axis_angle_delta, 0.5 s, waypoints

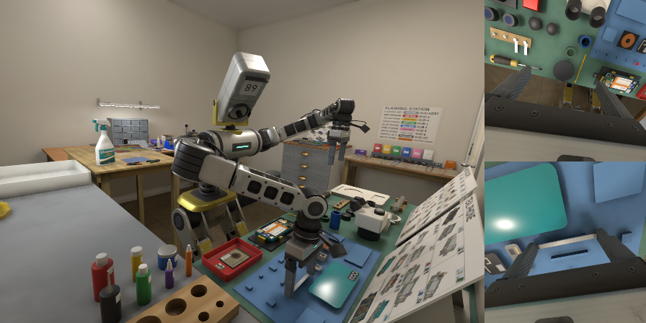R 515 -218 19, 0 0 -100, -4 -100 0, 102. L 419 228 257, 0 0 -100, 0 -100 0, 110. Base. Camera 707 -707 430, -63 75 -22, 76 65 6

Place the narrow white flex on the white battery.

right position: 0.0 0.0 0.7; rotation: 0.04 -0.50 -0.87 0.1; gripper: 9.9
left position: 0.0 0.0 0.0
base: 0.0 0.0 0.0
